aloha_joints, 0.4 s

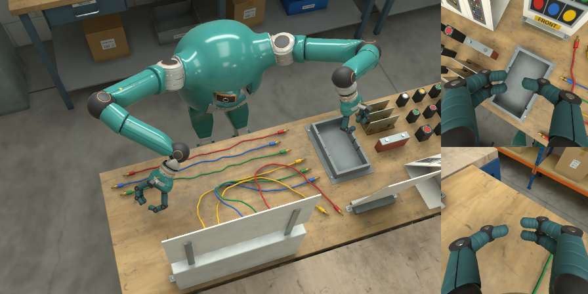R joints 143 90 -119 121 -121 94 17, 528 -447 982, 39 -67 -63, -80 -59 14, 18, tips 0 -18 129, 12 17 130, -12 17 131. L joints 113 85 -50 110 -96 115 -20, 510 345 1093, 35 31 -89, 42 -89 -15, 22, tips 0 20 130, 12 -19 131, -12 -19 131. Torso joints 386. Base. Camera 1146 -378 2390, -47 16 -87, 31 95 0
[1.971, 1.480, -0.865, 1.918, -1.682, 2.011, -0.356, 0.17, 0.000, 0.020, 0.130, 0.012, -0.019, 0.131, -0.012, -0.019, 0.131, 2.496, 1.571, -2.077, 2.105, -2.112, 1.637, 0.296, 0.14, 0.000, -0.018, 0.129, 0.012, 0.017, 0.130, -0.012, 0.017, 0.131, 0.386, 0.000, 0.000, 0.000]

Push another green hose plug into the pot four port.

[1.969, 1.480, -0.865, 1.919, -1.682, 2.010, -0.355, 0.18, 0.000, 0.020, 0.130, 0.012, -0.019, 0.130, -0.012, -0.020, 0.130, 2.446, 1.561, -2.116, 2.118, -2.034, 1.828, 0.497, 0.14, 0.000, -0.017, 0.129, 0.012, 0.017, 0.131, -0.012, 0.017, 0.131, 0.386, 0.000, 0.000, 0.000]
